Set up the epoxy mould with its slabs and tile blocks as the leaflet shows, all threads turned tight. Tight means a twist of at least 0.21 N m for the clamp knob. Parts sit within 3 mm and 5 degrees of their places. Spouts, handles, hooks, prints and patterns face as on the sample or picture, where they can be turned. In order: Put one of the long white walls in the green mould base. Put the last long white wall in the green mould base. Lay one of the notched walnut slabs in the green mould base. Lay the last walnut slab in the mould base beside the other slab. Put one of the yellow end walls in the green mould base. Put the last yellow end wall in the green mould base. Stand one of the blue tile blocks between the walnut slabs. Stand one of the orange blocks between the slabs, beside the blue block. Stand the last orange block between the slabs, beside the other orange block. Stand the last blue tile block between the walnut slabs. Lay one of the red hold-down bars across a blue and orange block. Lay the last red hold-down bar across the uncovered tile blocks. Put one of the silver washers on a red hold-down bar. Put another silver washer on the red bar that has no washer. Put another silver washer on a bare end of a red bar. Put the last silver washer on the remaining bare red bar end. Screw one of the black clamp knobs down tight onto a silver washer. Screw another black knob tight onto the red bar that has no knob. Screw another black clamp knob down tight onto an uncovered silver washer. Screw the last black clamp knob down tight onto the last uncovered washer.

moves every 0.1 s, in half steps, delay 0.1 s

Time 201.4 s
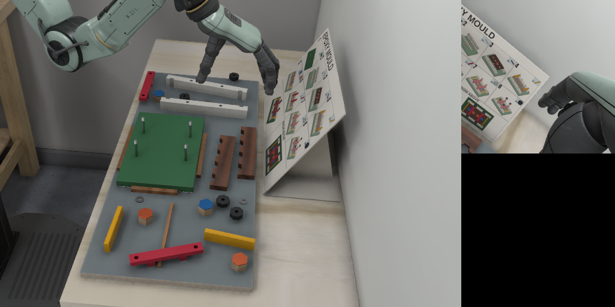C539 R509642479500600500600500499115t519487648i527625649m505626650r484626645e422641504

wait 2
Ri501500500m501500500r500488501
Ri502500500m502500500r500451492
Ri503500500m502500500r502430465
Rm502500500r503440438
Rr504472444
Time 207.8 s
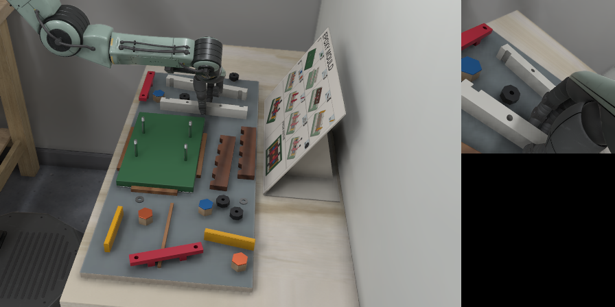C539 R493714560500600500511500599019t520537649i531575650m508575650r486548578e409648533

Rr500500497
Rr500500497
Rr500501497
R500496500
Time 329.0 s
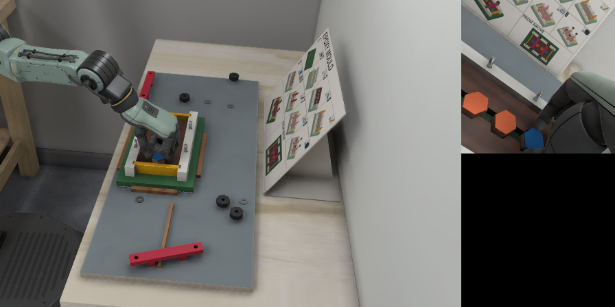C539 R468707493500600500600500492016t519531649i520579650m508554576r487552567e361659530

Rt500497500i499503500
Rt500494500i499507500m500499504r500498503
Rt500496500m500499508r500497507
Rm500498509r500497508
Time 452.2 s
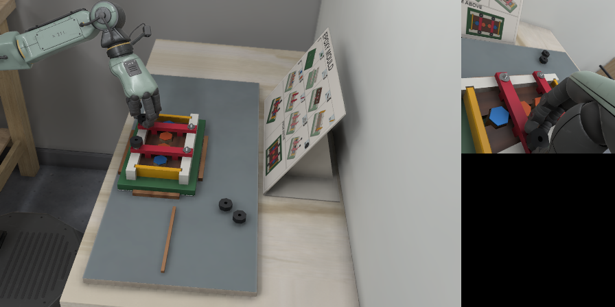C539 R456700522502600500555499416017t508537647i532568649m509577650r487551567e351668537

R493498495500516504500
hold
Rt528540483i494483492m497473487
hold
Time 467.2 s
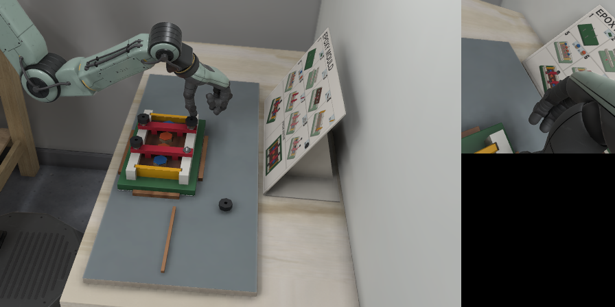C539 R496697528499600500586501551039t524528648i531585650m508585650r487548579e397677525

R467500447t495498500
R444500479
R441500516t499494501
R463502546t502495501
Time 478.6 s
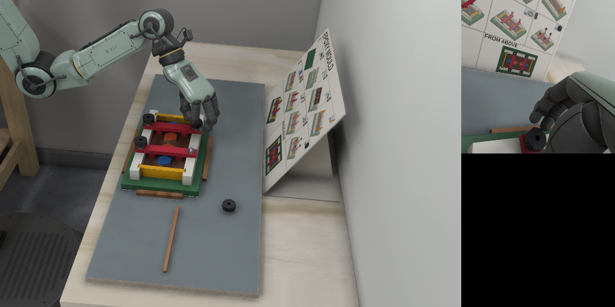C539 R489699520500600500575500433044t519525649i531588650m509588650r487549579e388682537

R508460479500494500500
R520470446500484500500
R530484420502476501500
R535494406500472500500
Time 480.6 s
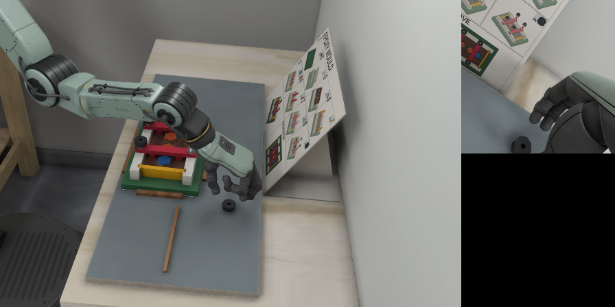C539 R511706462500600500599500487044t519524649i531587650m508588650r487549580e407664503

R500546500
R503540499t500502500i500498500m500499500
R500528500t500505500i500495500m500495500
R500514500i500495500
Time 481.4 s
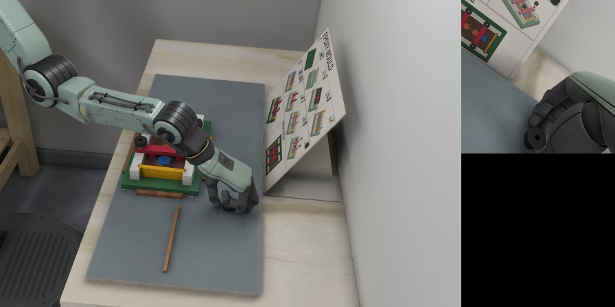C539 R511716462499600500599501487030t519530649i531578650m508579650r487549580e406665504

Rt500507499i500494500m500495500
Rt500507499i500494500m500495500
Rt501505499i499498500m500499500
Rt501510497i499496498m499497498r500500498
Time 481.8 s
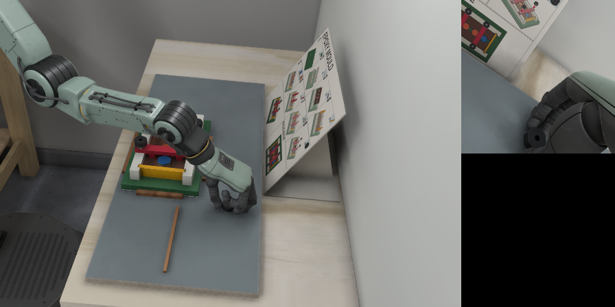C539 R511716462500600500599500487025t519531649i532575651m509576650r487549580e406665504

Rt502517495i498494497m499495497r500500496
Rt502518495i499493497m499493497
R500498500i499492497r500500496
R500480500r500500497
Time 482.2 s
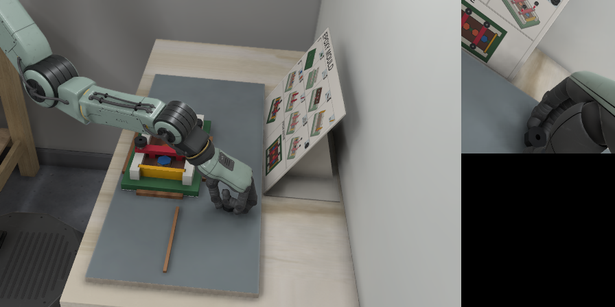C539 R511716462500600500599500488024t519534648i531576650m508576649r487549576e406665504

R500458500r500500497
R500432500t501516496i498492498r500500497
R498416506
R486414520500494500500r500501497
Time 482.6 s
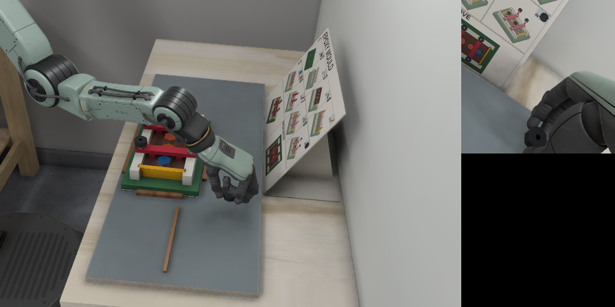C539 R511703463500600500599500487024t519534648i531576650m508576649r487549572e407664503

R473426539500488500500
R456454560501482503500r500501497
R446482576501476503500
R441498583501474503500t502515496r500501498
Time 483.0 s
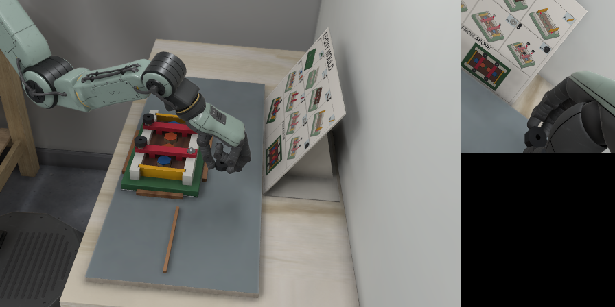C539 R504692472500600499600500498024t519534648i531576650m508576649r487550569e405667506

R441500583502476501500
R443502579502476501500
R448506570501478503500
R465516549501484503500
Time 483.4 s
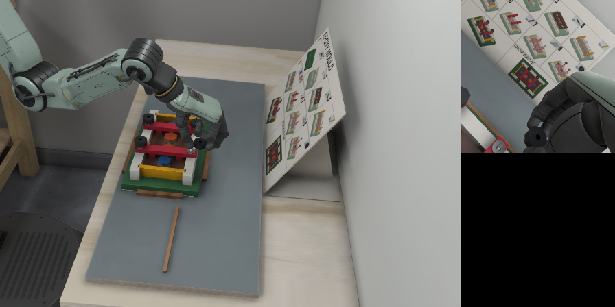C539 R491692490501600499599499516024t519534648i531576650m508576649r487551568e395675513

R484526526
R494522511502496501500
R499510504
R497502501502498501500
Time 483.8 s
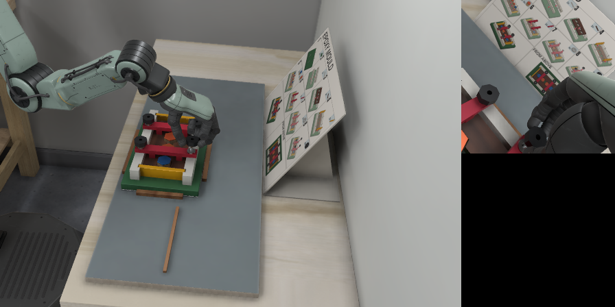C539 R487696495500600499598500522024t519534648i531576650m508576649r487551568e390679517

hold
hold
hold
R500506500
R500514500
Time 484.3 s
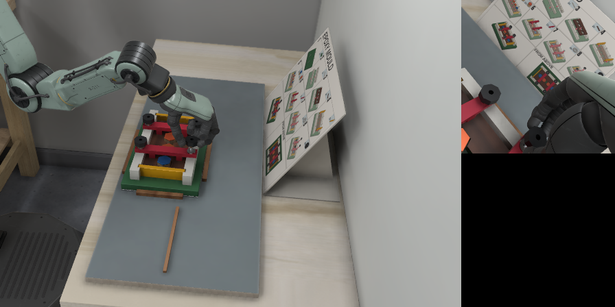C539 R487696495500600500597500522024t519534648i531576650m508576649r487551568e390679516

R500516500
R500512500
R500506500
R500504500
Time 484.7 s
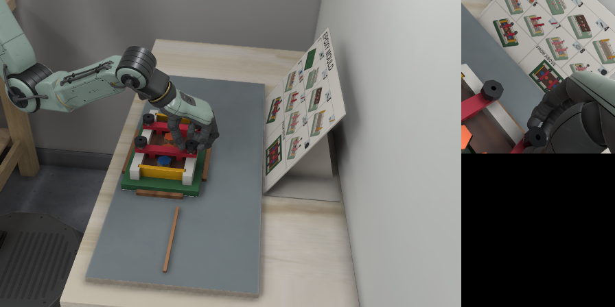C539 R487699495500600500597500522024t519533648i531575650m508576649r487551568e389679517

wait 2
R500500500t500508499i500496499m500497499
Rt500501500i500499500m500499500
Rt500499500i500501500m500501500
R500500500
Rt500500499i500501500m500501500
R502498501t500499500i500501500m500501500
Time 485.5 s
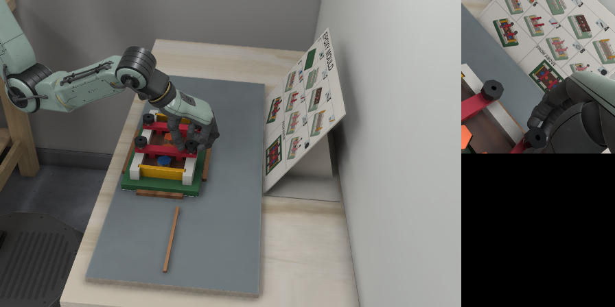C539 R487699495500600500598500522027t519531649i531577650m508577649r487551568e389679517

R506492500t500495500i500506500m500506500r500500501
R511486506t501494500i500508500m500507500r500498506
R517490528t501495500i500506500r500499506
R527498547r500499507
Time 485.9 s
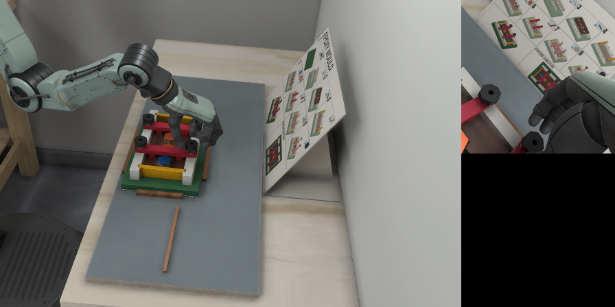C539 R489697498500600500598500522042t519523649i531584650m508584650r487549572e391678518

R545500534r500499506
R558500505t501504499r500499505
R546500468t499506499
R521500439t496506499r500500502
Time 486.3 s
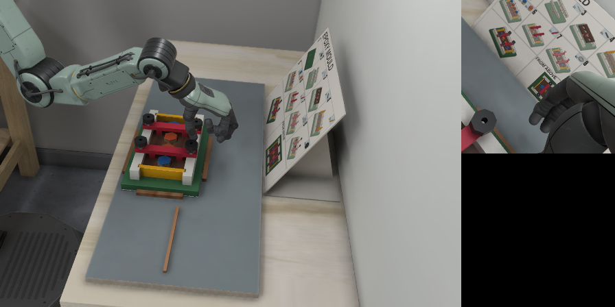C539 R499697501500600500597500522042t524524649i531585650m508585650r487548578e396676518

R482500440t494502500
R451500460m501500500
R439502498t497496501
R449502532t500495501
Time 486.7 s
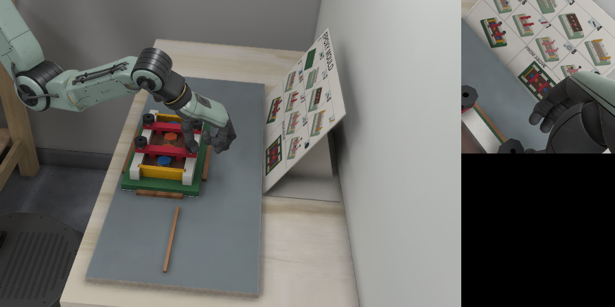C539 R494697491500600500598500522035t517531648i531585650m508585650r487548580e396675514

R481502555499500502500t502495501
R516504559t505498501
R544502536t505502501
R561502504t504505500
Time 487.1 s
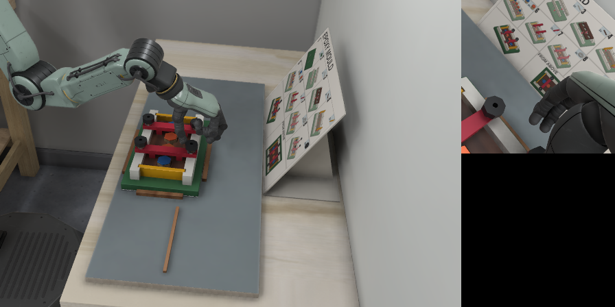C539 R492697502500600500598500522045t518521649i531585650m509585650r487548580e392678519

R549500467t501507499
R522500442t497507499
R484500441t493502500
R457500456t494498500
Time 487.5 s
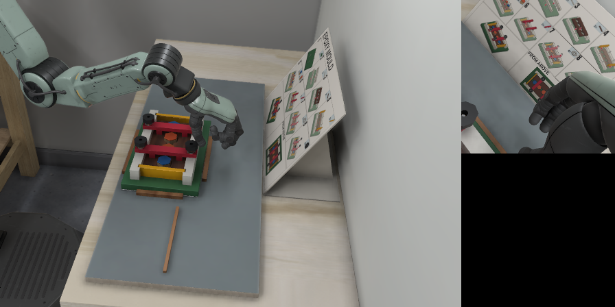C539 R500697495499600500598501522034t523532648i531585650m509585650r487548580e399674515

R461502479t495494501
R484500496t498493501
R500500500t499495500
Rt501499500
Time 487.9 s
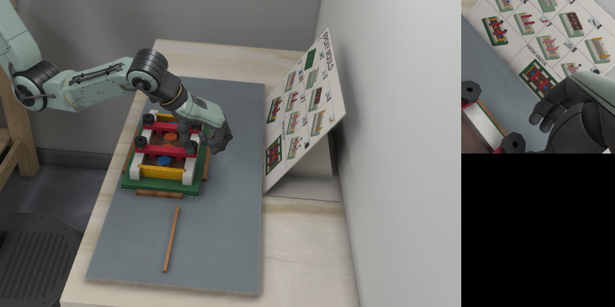C539 R494697491500600500598500522039t517527649i531585650m509585650r487548580e395675514

Rt502501500
hold
R497498501
hold
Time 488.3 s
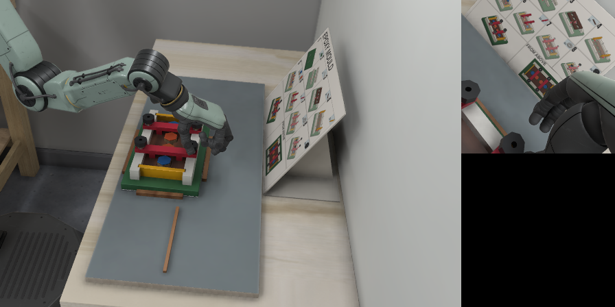C539 R494697490500600500598500522038t519528649i531585650m509585650r487548580e395675514

R500500500
hold
hold
hold
R478500519
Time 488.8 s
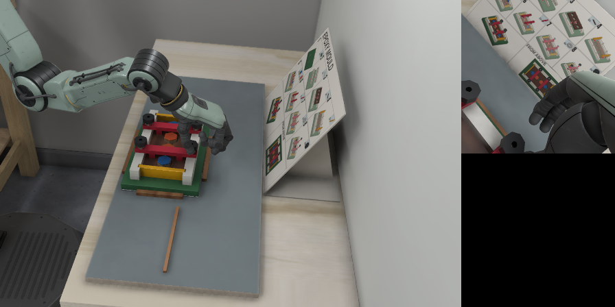C539 R494697490500600500598500522038t519528649i531585650m509585650r487548580e395675513

R462500539
R481500555
R516500559t504501500
R546502537t504503500
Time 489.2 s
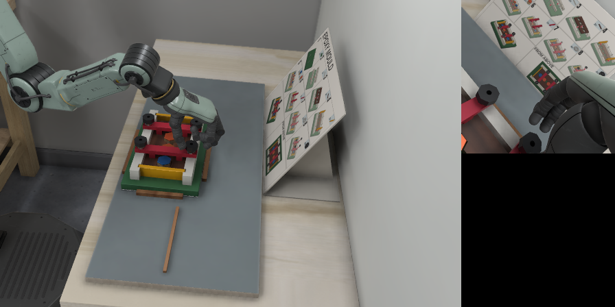C539 R489697497500600500598500522041t517525649i531585650m509585650r487548580e391679517

R561502504t503505499
R548502469t500506499
R522500442
R483498444t496501500
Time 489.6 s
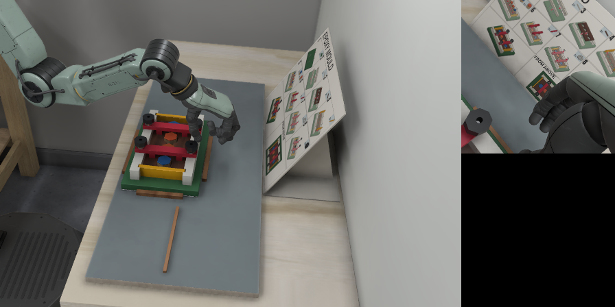C539 R500698498499600500598501522035t524530648i531585650m509585650r487548580e399674515

R452500463t496498500
R441502499t497494501
R449502532t499492501
R480502554t503493501
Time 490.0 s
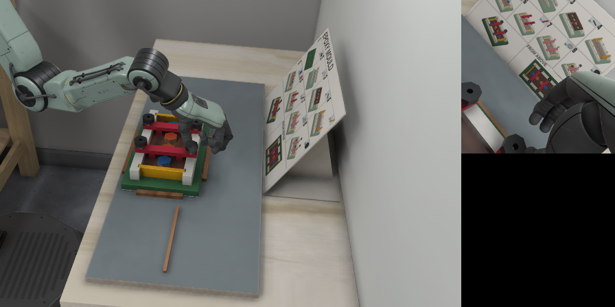C539 R492697492500600500598500522033t516533647i531585650m509585650r487548580e394676515

R514504559t505497501
R546504537t505501501
R560504505t504504500
R548500469t501507500
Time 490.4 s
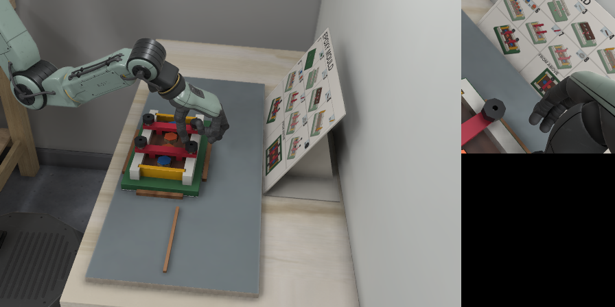C539 R493698502500600500598501522045t521521649i531585650m509585650r487548580e394678519

R522500442t497506499
R483500442t494502500
R453500461t494498500
R441500497t496494501
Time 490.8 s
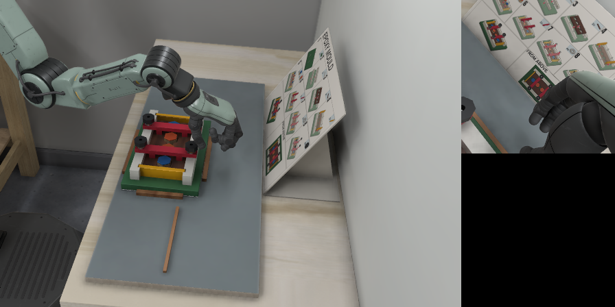C539 R499698493500600500598500522032t522534648i531585650m509585650r487548580e398674514

R446498529t499492501i500501500m500501500
R469488537t502491501i500502500m500502500
R489480528t504493501
R494484504t502498500
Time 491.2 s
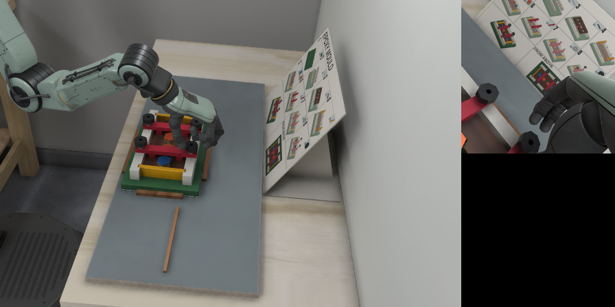C539 R488696496500600500598500522040t517527649i531585650m509585650r487548580e391678517

R493494485t501501500
R495500485
hold
Rt501501500
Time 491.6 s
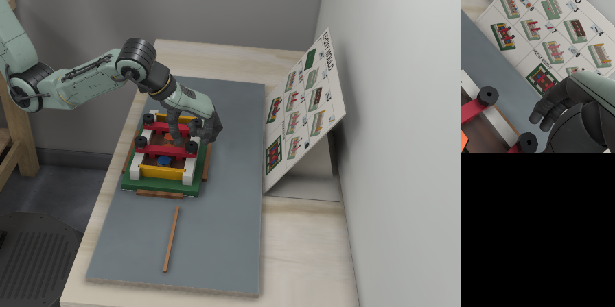C539 R487694495500600500598500522043t519525649i531586650m509587650r487548580e391678516

hold
hold
hold
R500514500500478500500
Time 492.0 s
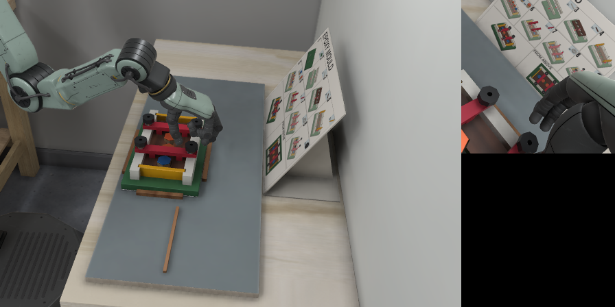C539 R487694495500600500598500522042t520525649i531587650m509587650r487548580e391678516

R500528500500458500500
R501524498500450500500
R501514498500452500500t500503500i500498500m500499500
R500506500502472501500t500506500i500495500m500495500
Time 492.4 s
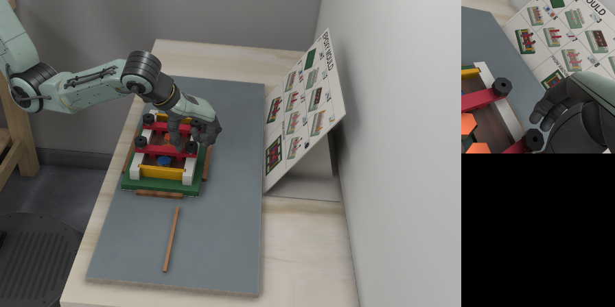C539 R487699495500600499589501546042t520525649i531587650m509587650r487548580e394676513

R497504501502492501500i500495500
Rt500505500i500494500m500495500
R500500500t500505500i500494500m500495500
Rt500505500i500494500m500495500
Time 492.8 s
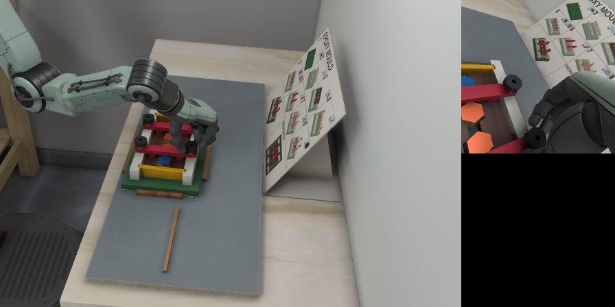C539 R487700495499600500582500558031t520531649i531581650m509582650r487548580e395675511

Rt500500499i500494500m500495500
Ri500499500m500495500
R500500500498502499500t500510498i499496499m499497499r500500499
R500500500498520499500t502527492i498489496m499491496r500500497
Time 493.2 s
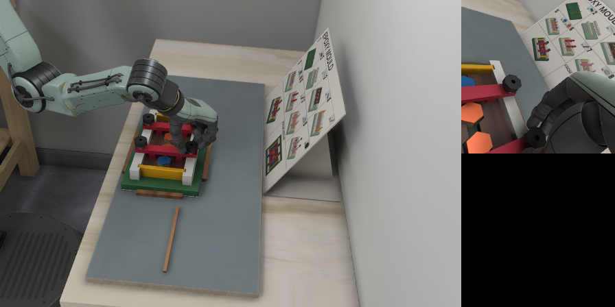C539 R487700495500600500582500557027t520531649i531576650m509576650r487548580e395675511

R500500500500540500500t504540485i497482493m499485492r500500496
R500500500500558500500t504540484i497482493m499484492
R502498501500572500500t505540484i497481493m499482492r500500497
R503498499498576499500t506541483i497480493m499481492r500500497
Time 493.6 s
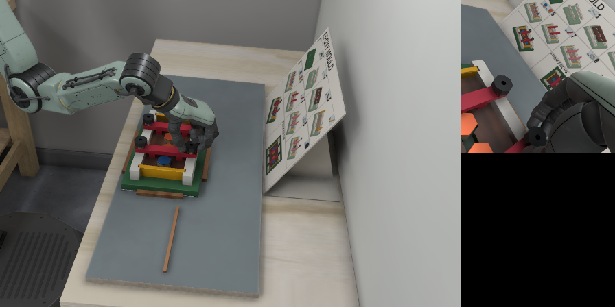C539 R487700495499600500595501532022t519535648i531575650m508576649r487549576e391678515

R501498498498576499500m499481491r500500497
R501498498498576499500i497481493r500501497
R501500498498574499500t507541482r500501497
R501500498498574499500
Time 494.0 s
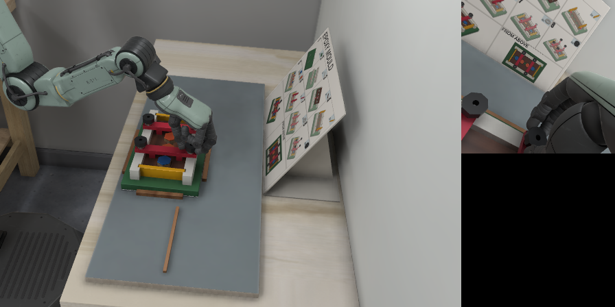C539 R487700495499600500597501475021t518535648i531574650m509577650r487549573e385682524

R499498497500576500500t509541482r500501497
R499498497500574500500
R500498496499564502500
R500498496499552502500t513540483m498478490r500501498
